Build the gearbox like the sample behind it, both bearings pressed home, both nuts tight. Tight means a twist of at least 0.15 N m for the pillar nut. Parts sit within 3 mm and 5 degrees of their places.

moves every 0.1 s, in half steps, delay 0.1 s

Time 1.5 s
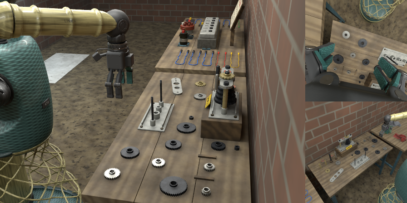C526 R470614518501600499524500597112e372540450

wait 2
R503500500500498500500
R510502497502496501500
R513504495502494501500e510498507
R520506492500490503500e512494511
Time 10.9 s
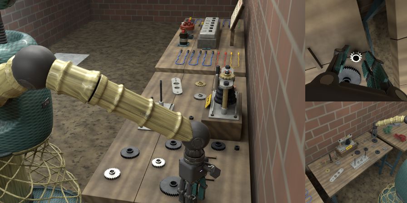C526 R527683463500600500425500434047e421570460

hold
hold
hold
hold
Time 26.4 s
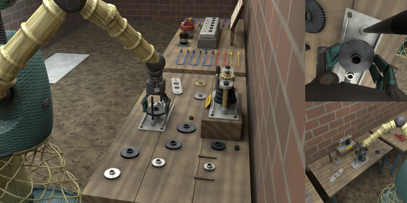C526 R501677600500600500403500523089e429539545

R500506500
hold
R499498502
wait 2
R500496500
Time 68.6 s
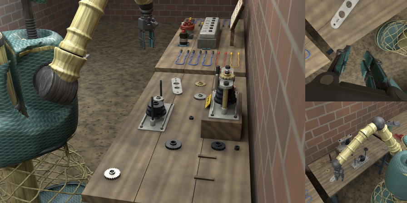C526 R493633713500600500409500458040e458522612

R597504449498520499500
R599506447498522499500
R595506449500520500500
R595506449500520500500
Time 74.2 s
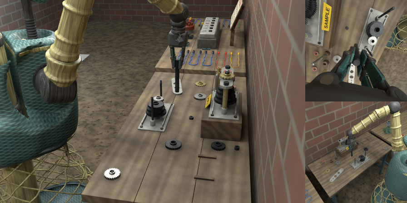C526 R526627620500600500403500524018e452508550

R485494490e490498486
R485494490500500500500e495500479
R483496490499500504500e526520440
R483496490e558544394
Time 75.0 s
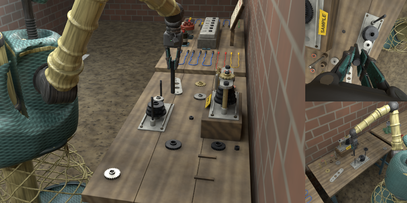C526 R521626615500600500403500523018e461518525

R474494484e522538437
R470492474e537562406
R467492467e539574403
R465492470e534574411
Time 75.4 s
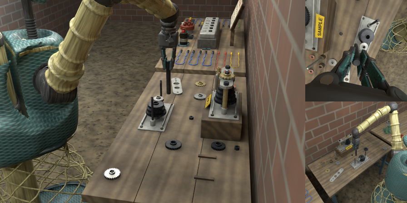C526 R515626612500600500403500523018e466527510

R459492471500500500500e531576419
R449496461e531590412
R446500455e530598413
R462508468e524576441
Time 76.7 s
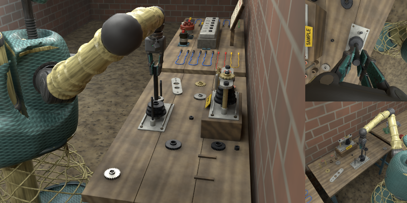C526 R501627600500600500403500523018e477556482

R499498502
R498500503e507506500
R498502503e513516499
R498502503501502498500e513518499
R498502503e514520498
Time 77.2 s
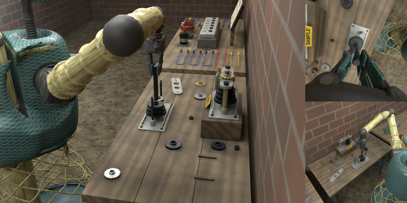C526 R500628600500600500403500523018e478558482

R498504503500500500500e517520497
R499508502e517522497
R500510500e515522496
R498508499e514522498
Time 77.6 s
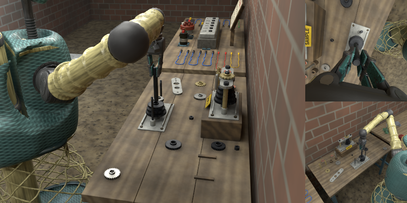C526 R500629600500600500403500523018e482562482

R499506502e514522498
R499508502e514522498
R500510500e514522498
R500510500e513520499
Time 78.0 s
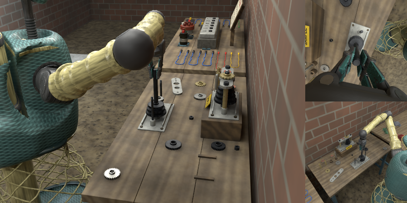C526 R500632601500600500403499523018e485567481

R500508500e513520499
R499508502e512520496
R500508500e511520498
R500508500e510518500
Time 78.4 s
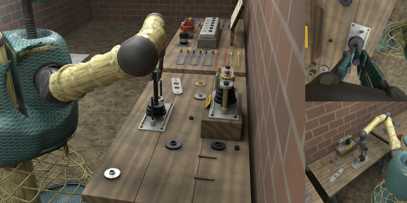C526 R500634600500600500403500523018e488572480

R499508502e507512500
R497508500
R498508499
R500508500
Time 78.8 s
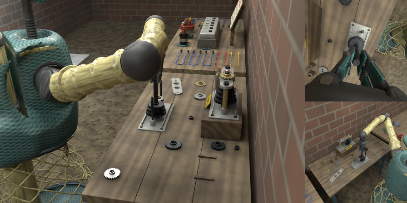C526 R500637600500600500403500523018e489575480

R499508502
R499508502
R499508502
R499508502
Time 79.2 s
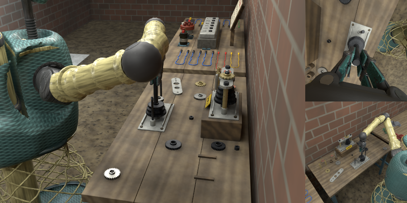C526 R500639600500600500403500523018e490576480

R500508500
R500508500
R497508500
R497508500
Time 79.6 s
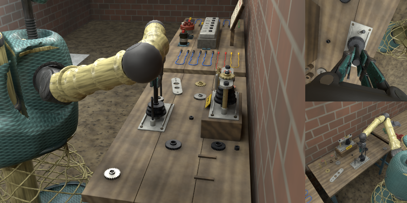C526 R500642600500600500403500523018e490576480

R499508502
R499506502
R499506502
R499508502
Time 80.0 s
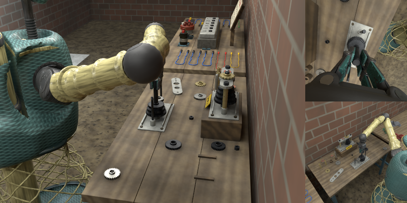C526 R500644600500600500403500523018e491577481

R500508500
R500508500
R500508500
R500508500
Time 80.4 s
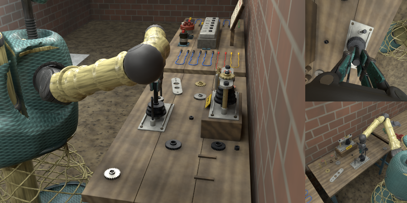C526 R500646600500600500403500523018e491578481

R500506500
R500506500
R500508500
R500506500
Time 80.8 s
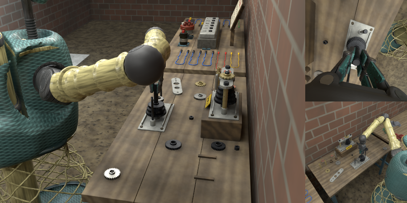C526 R501649600500600500403499523018e492578480

R500506500
R499506502
R499506502
R499504502
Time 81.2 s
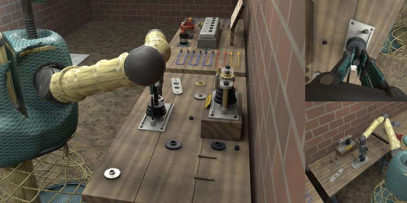C526 R501651600500600500403500523018e492579481

hold
hold
R500502500500500500511
hold
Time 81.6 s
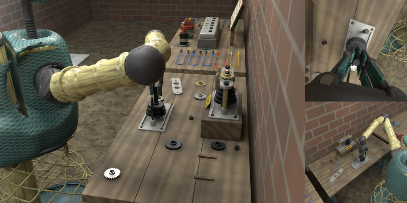C526 R500652600500600500403500523018e492578481

hold
hold
R499496502
R500488500
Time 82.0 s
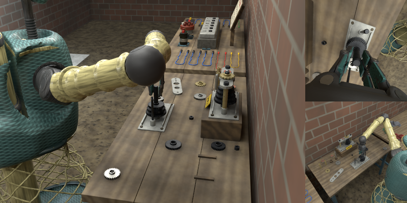C526 R501652600500600500403500523029e492579481

R500474500e497498498
R499452504e494488501
R499438512e493474510
R500444527e499462526
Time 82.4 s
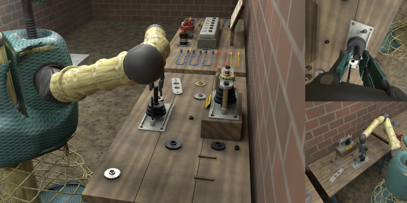C526 R501644601500600500403500523029e491577481

R507460542500500500506
R525486552
R546502557
R567510555e532478562
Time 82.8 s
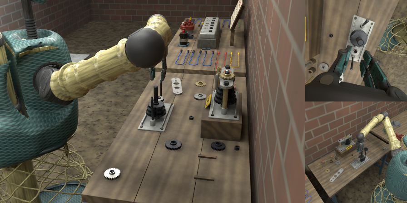C526 R503637609500600500403500523035e493568489

R582508553e533488560
R590506549e530492558
R592506546e528494557
R592504543e530496555
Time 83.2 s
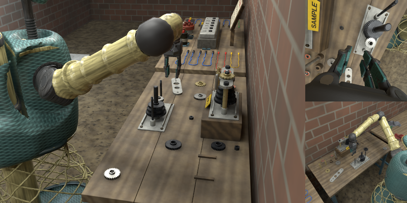C526 R520639620499600500403499523035e500564503

R593504541e528498557
R596506541e528502557
R596506541e529506560
R594504540e528506561
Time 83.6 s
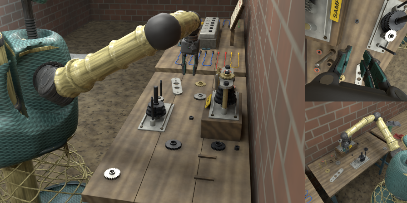C526 R541640630499600500403499523035e506564516

R594506540e528510564
R594508540500502497500e527512563
R593510539e527516566
R583512535
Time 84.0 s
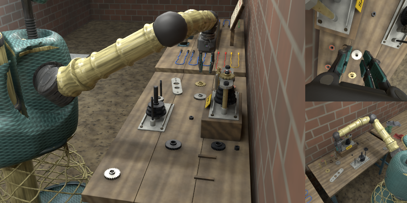C526 R564641640499600499403500524035e513566530

R566516527501500498500
R544516517
R524514507
R510508503
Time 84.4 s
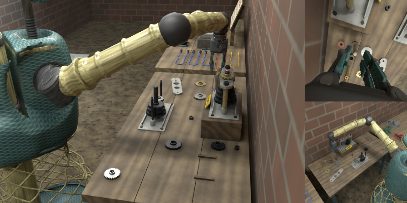C526 R577644645499600500403499524035e517569542

hold
hold
hold
R497504500
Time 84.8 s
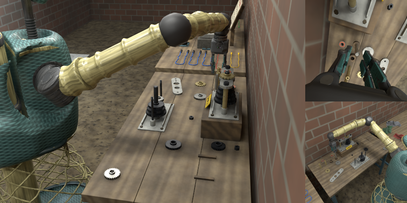C526 R578645645500600500403500524035e517569543

R496512502
R496524502
R497534500e508518496
R498540499
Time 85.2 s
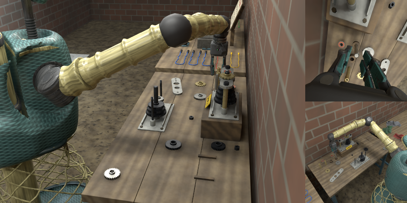C526 R577649646500600500403500524035e518570543

R498538499
R499526502
R499516502
hold
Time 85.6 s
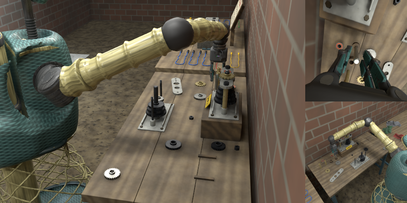C526 R577656646500600500403500524035e519573543

hold
R498498499500500500465
hold
hold
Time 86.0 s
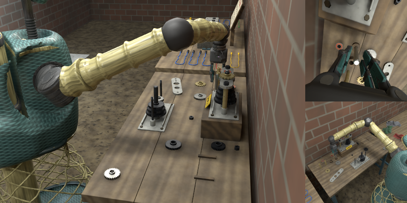C526 R577656645500600500403500524027e519574543

hold
hold
R499488502
R499472502
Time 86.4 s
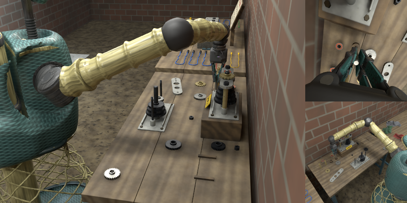C526 R577656645500600500403500524010e519574543

R497448500e492484494
R490432497e488480489
R466440486
R439456476
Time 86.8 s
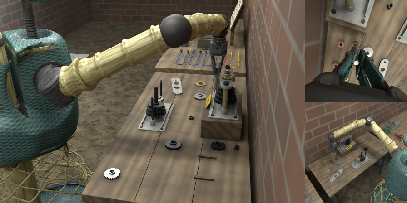C526 R576645645500600500403500524010e518570542

R417462465e472474439
R405468462e471478430
R400472461e469482429
R400474461e467486432
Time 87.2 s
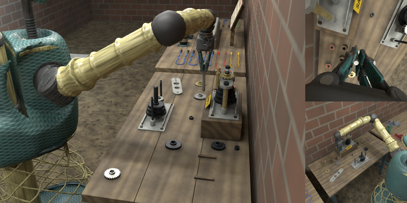C526 R557638637501600500403501524010e511564529

R400476458e466488434
R398476457e466490437
R400476458e467492440
R400478458e467496440
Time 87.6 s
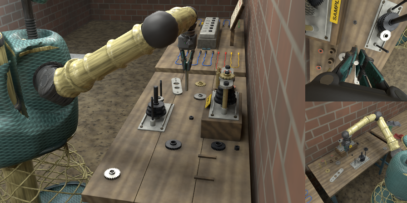C526 R535633628501600500403501524010e504562514

R398480460e467498442
R398482460e469500446
R409488462e473504452
R424496468e478506462
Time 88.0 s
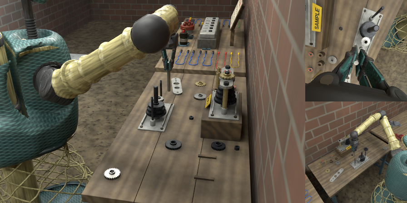C526 R513629619501600500403500524010e496561501

R451506480e487506476
R474512491500500500500e498506489
R490510497e501504498
hold
